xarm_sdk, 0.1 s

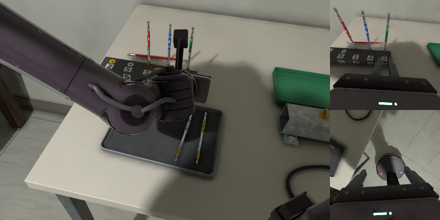R 369 72 185, 0 0 -100, 0 -100 0, 110. L 490 495 63, 53 67 -52, 79 -62 0, 19. Camera 249 114 441, 31 60 -74, 91 -42 3
right.set_servo_cartesian([368.6, 71.5, 185.2, 179.9, 0.1, 0.0])
right.set_gripper_position(850)
left.set_servo_cartesian([490.3, 495.2, 62.9, -179.9, -58.6, 51.8])
left.set_gripper_position(144)

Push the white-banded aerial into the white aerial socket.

right.set_servo_cartesian([369.0, 71.5, 185.0, 179.9, 0.1, 0.0])
left.set_servo_cartesian([482.5, 479.4, 70.7, -180.0, -49.0, 51.4])
